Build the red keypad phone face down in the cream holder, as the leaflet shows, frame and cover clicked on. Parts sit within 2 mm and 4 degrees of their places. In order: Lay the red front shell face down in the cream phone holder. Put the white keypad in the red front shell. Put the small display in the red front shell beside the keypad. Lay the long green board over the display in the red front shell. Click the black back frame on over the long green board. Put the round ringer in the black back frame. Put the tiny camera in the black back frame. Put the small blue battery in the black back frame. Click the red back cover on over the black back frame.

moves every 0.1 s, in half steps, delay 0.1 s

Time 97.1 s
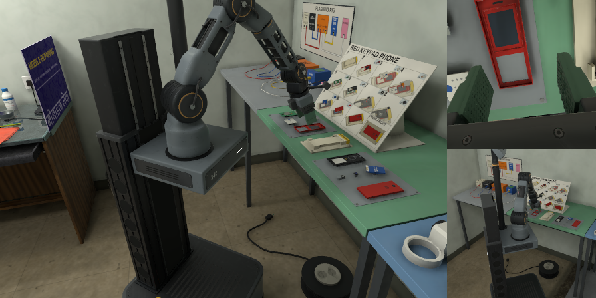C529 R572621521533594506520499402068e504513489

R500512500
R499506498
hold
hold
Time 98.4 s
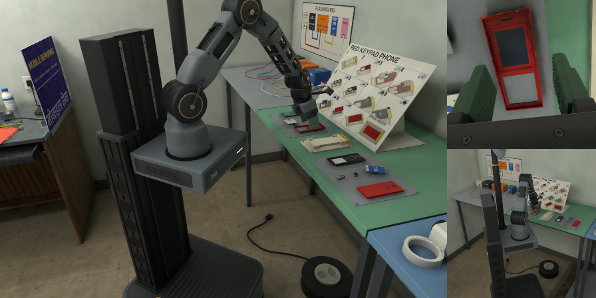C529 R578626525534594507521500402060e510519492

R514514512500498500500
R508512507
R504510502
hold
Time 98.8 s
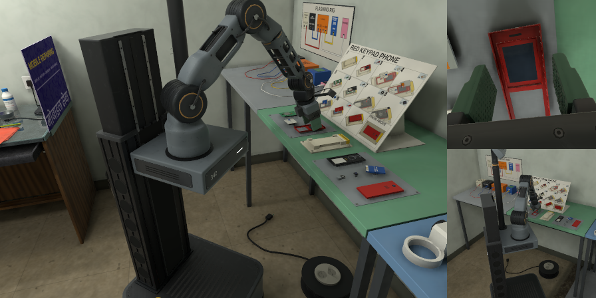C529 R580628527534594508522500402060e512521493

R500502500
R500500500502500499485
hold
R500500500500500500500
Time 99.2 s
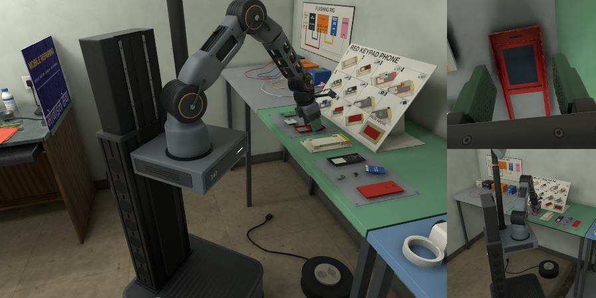C529 R580629527534594508522501402060e512522493

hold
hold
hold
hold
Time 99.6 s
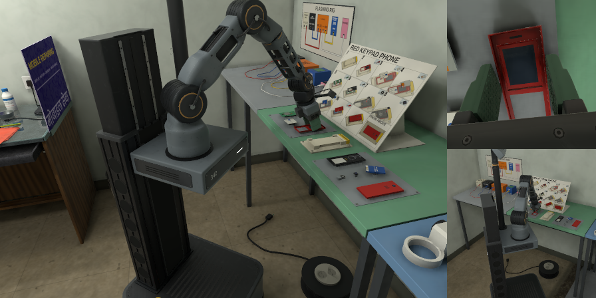C529 R580629527534594508522500402048e512522493

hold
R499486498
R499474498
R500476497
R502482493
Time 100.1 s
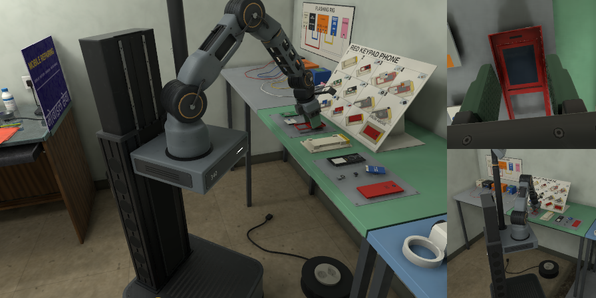C529 R580625526534594508522500402049e511519492

R503486475
R505488455
R509490434
R511492420
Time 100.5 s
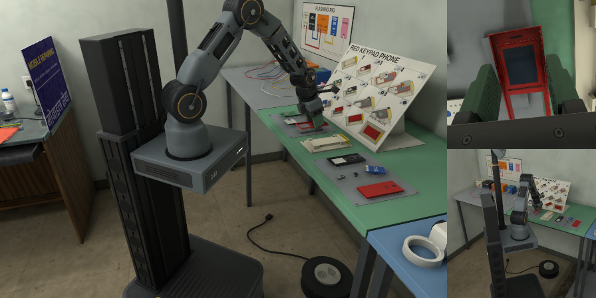C529 R582622517534594508522501402048e510517487

R511498414
R511504414498502501500
R510510426
R507514441
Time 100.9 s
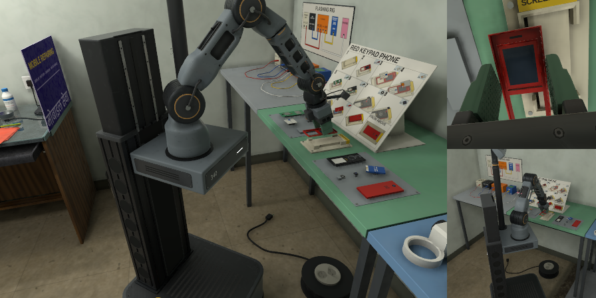C529 R584623499533594508521500402048e511515479

R503514465
R502508486
R500504497
hold
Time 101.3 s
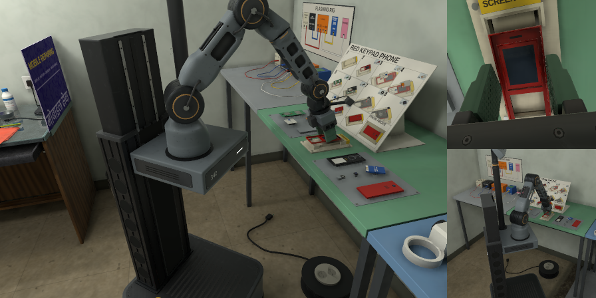C529 R585625494534594507521500402048e513516477

R500500500
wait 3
R503500500502500499500
R510500503
R514502504
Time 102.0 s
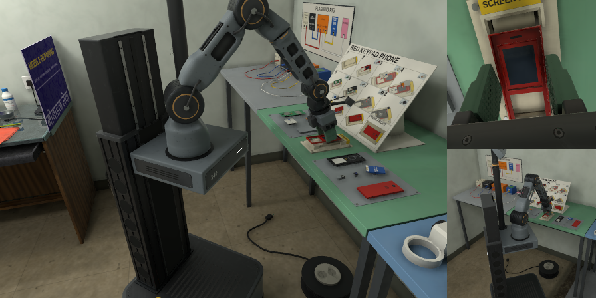C529 R586625494534594508521501402048e513516477

R514504504502498499500
R510506503
R506506501
R502508499
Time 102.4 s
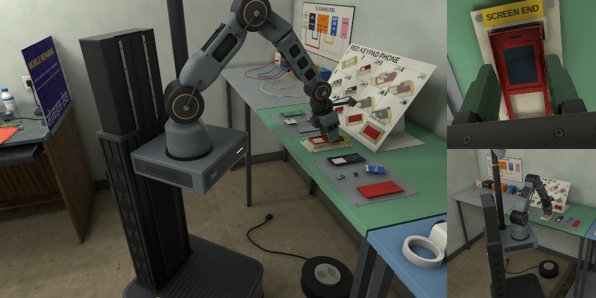C529 R588626495534593509522501402048e515518477

R500506500
R500504500500500500510
R500504500500500500508
hold
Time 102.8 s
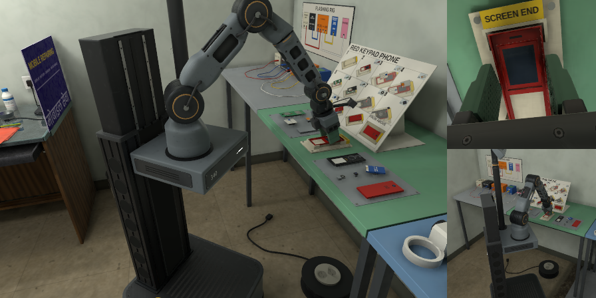C529 R588627495535593509522501402048e515518477

hold
hold
hold
hold
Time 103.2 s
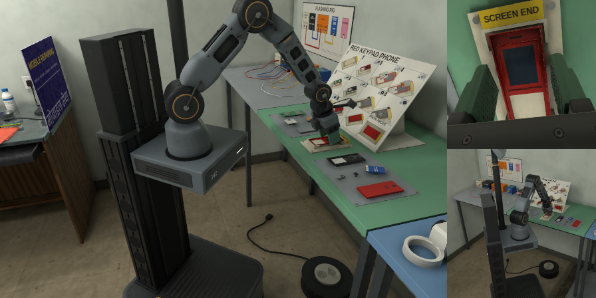C529 R588627495535593509522501402056e515518477

hold
R500488500
R500478500
R497478502500498500500
R496484508500492500497
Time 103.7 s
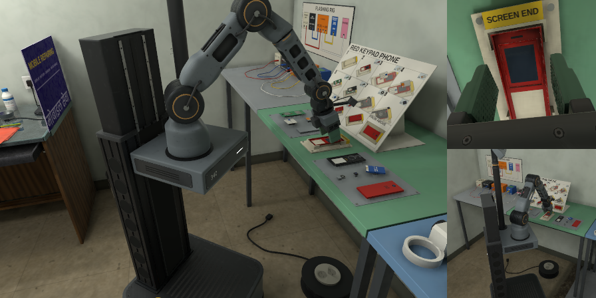C529 R588624495535593509522501402056e513516477

R490486523498480501500
R481486541498464501500
R470486559500448500500
R462488574500434500500
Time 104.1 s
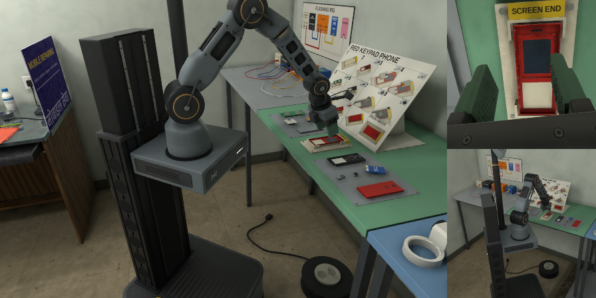C529 R584621502532594515542500409053e511515479

R456492583498426501500
R454496587498424501500
R454500587501422502500
R453502586501422502500
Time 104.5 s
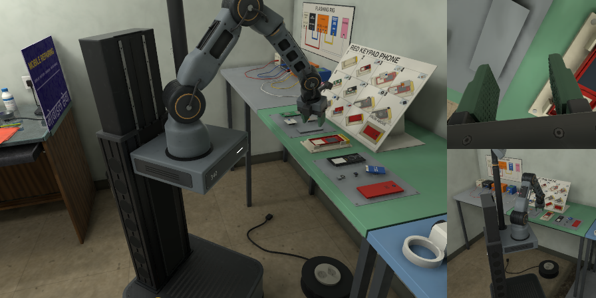C529 R575620521519594529584500446053e509515484

R455508585498422501500
R455514582498424501500
R461520570500434500500
R470522555500448500500
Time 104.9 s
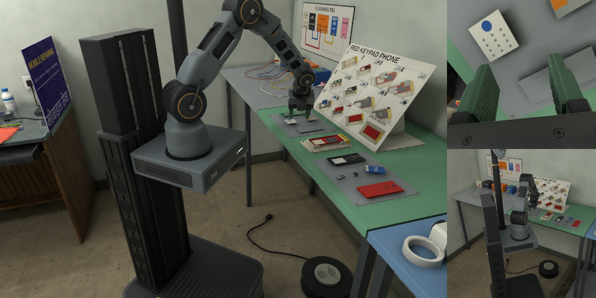C529 R565622539500594533600500501053e510519492

R481518533500468500500
R490512513501486502500
hold
hold
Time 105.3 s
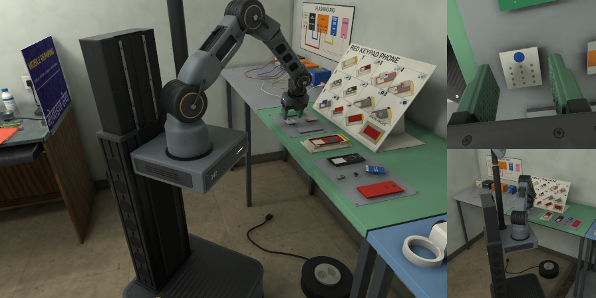C529 R561625545493594533598500522053e512522496

hold
R501502502
R500504503
R496506508
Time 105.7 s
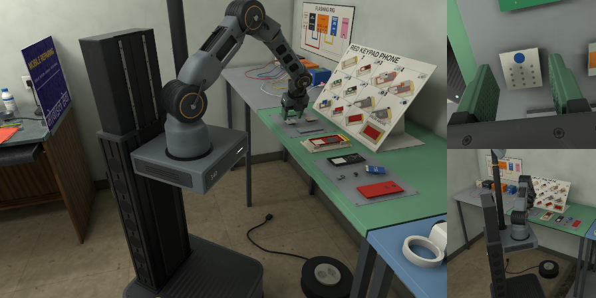C529 R561626545493594533598500522053e512522496

R496510514
R497512512
R497512510
R498508507
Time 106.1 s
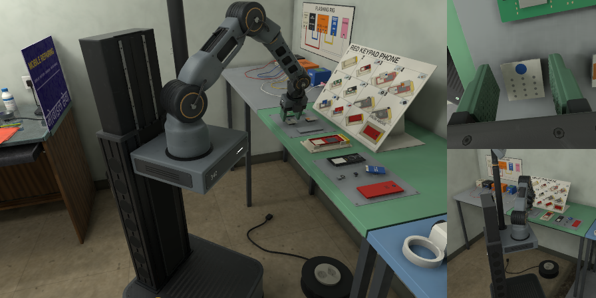C529 R560628548493594533598500522053e512524498

R500504503
R500502500
hold
hold
R500500500499500498485
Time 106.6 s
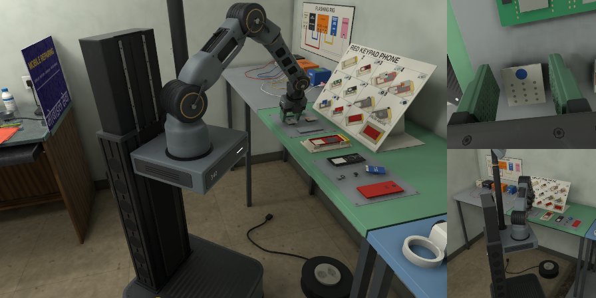C529 R560629548493594533598500522053e513524498

hold
hold
hold
hold
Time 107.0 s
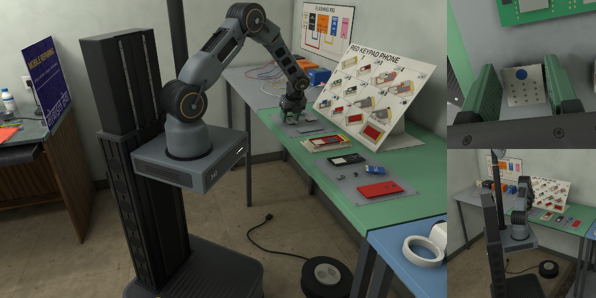C529 R560629548493594532598500522042e512524498

hold
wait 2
R500486500
R499474498
R499476496500502500500
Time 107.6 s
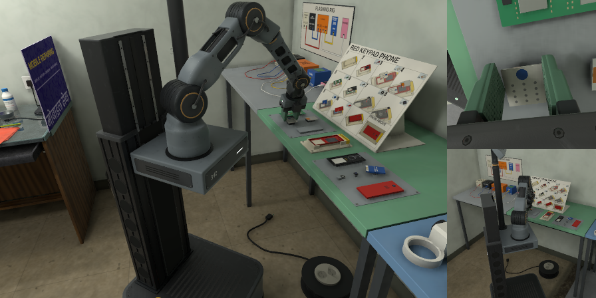C529 R560626548493594532598499522041e511523497

R504484492501508502500
R510486477501520502500
R515486458500534500500
R524484437499552498500
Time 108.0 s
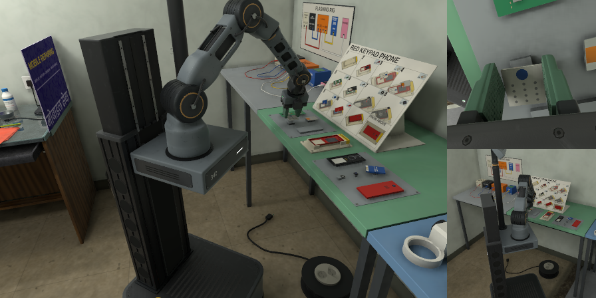C529 R562623543498594534600500506041e510519494

R532486421500566500500
R534492411500572500500
R533496407500576500500
R535498406499578498500
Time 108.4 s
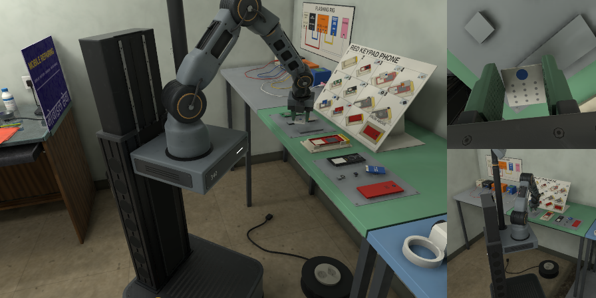C529 R570620524516594530588500453041e507514485

R535500406497578500500
R535506406498578501500
R532510408500574500500
R528514419500564500500
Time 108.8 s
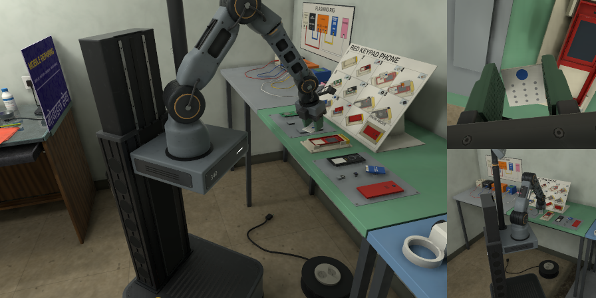C529 R578622501530594515542501409041e508512478

R522518434500552500500
R514516460499534498500
R506510482497514500500
R501504494498504501500
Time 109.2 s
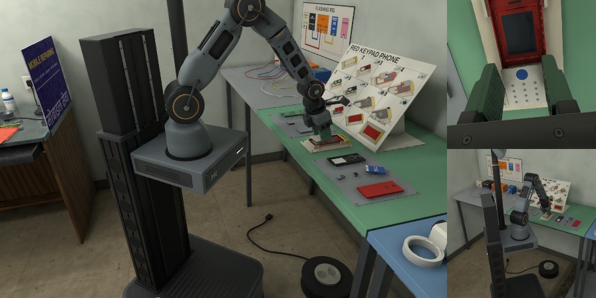C529 R580625493533594508522500402041e510514476

R500500500500502500500
hold
R500500500
hold
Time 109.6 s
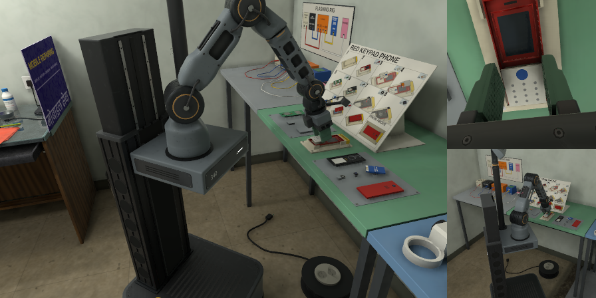C529 R580625493533594507521500402041e511514477

hold
R500502500
R500506500
R501506502500498500500
R501506502
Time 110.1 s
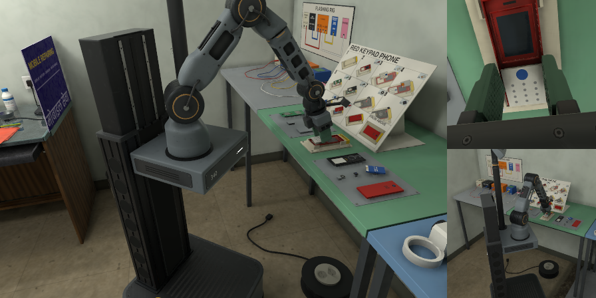C529 R581626493533594508522500402041e511514477

R500504500500500503510
R499502498501500502507
R500500500500500500500
hold
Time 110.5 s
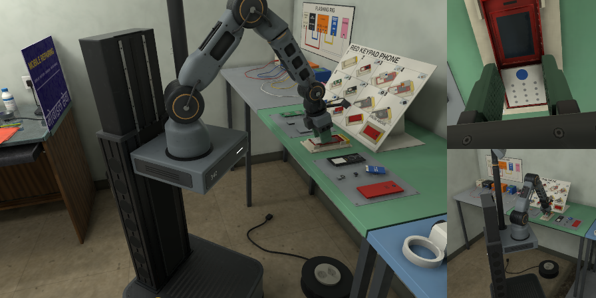C529 R581626493532594508522501402044e512515477

hold
hold
hold
hold
R500494500
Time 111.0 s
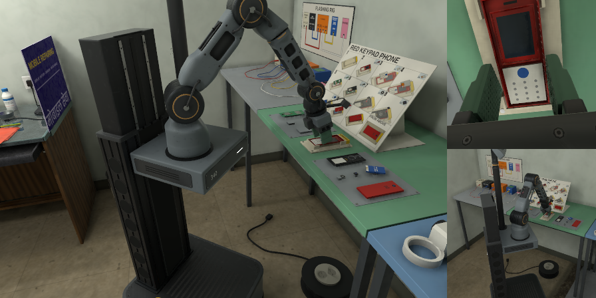C529 R581626493532595507522500402048e512515477

R500488500
R500484503
R501484507
R502486524
